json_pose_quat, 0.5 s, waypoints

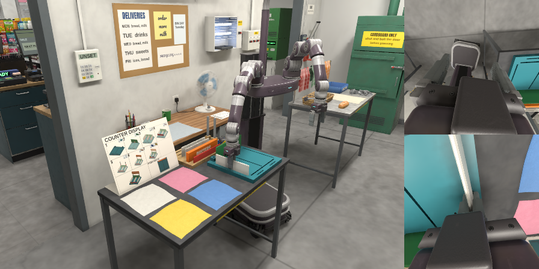R 340 -596 48, 0 0 -100, 26 -97 0, 10. L 458 -24 223, 0 0 -100, 0 -100 0, 94. Base. Camera 1468 -1558 832, -77 52 -37, 56 83 -1
{"right": {"position": [0.340, -0.596, 0.048], "rotation": [0.001, -0.992, -0.129, 0.000], "gripper": 0.010}, "left": {"position": [0.458, -0.024, 0.223], "rotation": [0.001, -1.000, 0.000, 0.001], "gripper": 0.094}, "base": [0.000, 0.000, 0.000]}

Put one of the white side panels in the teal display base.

{"right": {"position": [0.340, -0.595, 0.041], "rotation": [0.000, -0.992, -0.127, 0.000], "gripper": 0.001}, "left": {"position": [0.458, -0.025, 0.223]}}
